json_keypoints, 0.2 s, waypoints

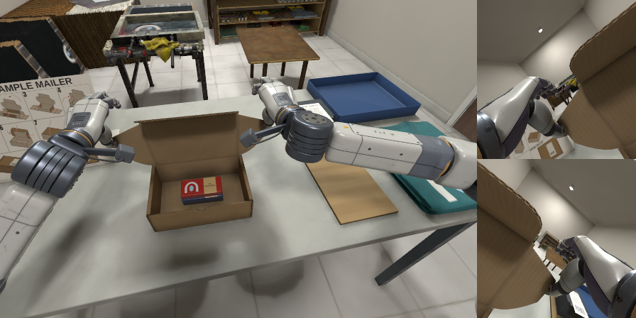R 617 -178 209, 67 2 -74, 74 4 67, 79, tips 9 0 124, 21 94 126, 4 93 125, -13 93 121, -28 95 107. L 627 179 208, 67 -7 -74, -74 8 -67, 79, tips 9 0 124, 21 -93 125, 4 -93 125, -13 -94 121, -28 -94 107. Base. Head -12 46. Camera 129 -17 552, 68 -14 -72, -21 -98 0
{"right": {"points": [536.2, -181.1, 297.8, 580.2, -180.1, 175.8, 653.2, -176.6, 241.9], "thumb": [9.1, -0.3, 124.0], "index": [21.2, 93.5, 125.7], "middle": [3.6, 93.1, 125.2], "ring": [-12.9, 93.2, 121.3], "little": [-27.7, 94.7, 107.1]}, "left": {"points": [546.4, 186.9, 297.1, 590.5, 182.6, 175.1, 663.0, 174.7, 241.5], "thumb": [9.1, 0.5, 123.6], "index": [21.2, -93.0, 125.4], "middle": [4.2, -93.3, 124.9], "ring": [-12.7, -93.5, 121.3], "little": [-27.9, -94.5, 107.2]}, "base": [0.0, 0.0, 0.000], "head": [-0.209, 0.803]}

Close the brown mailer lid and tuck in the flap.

{"right": {"points": [525.4, -175.0, 297.9, 569.3, -173.4, 175.9, 642.2, -170.4, 241.8], "thumb": [18.1, 0.7, 123.9], "index": [21.2, 93.7, 125.7], "middle": [3.7, 93.3, 125.2], "ring": [-12.8, 92.5, 121.3], "little": [-27.5, 94.1, 107.1]}, "left": {"points": [535.1, 181.5, 297.1, 579.1, 176.5, 175.3, 651.5, 169.2, 241.4], "thumb": [19.1, -0.5, 124.6], "index": [21.1, -93.4, 125.3], "middle": [4.3, -93.5, 124.9], "ring": [-12.7, -93.0, 121.3], "little": [-27.9, -94.7, 107.6]}}
